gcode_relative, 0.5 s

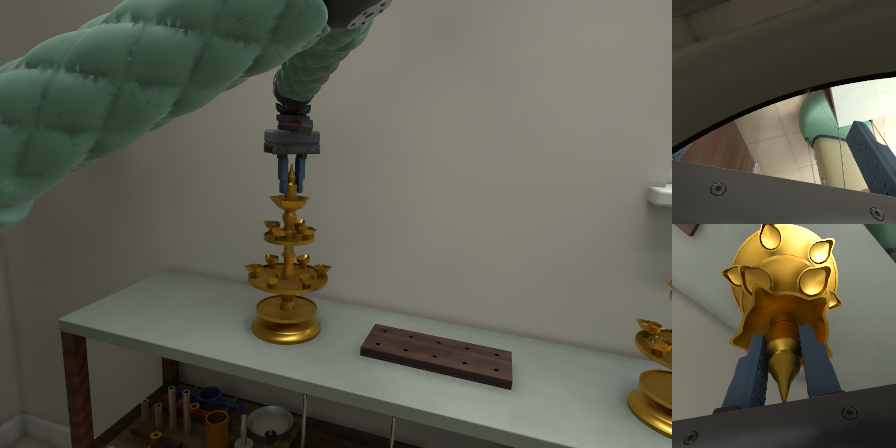R 732 -58 331, 0 0 -100, -99 10 0, 26. L 562 521 430, 0 0 -100, 0 -100 0, 110. Base. Camera 150 -852 500, 65 72 -24, 75 -66 6

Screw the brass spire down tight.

T1 G91 G1 X-0.8 Y0.3 Z-0.1 A-0.2 B0.1 C0.8 S38.5
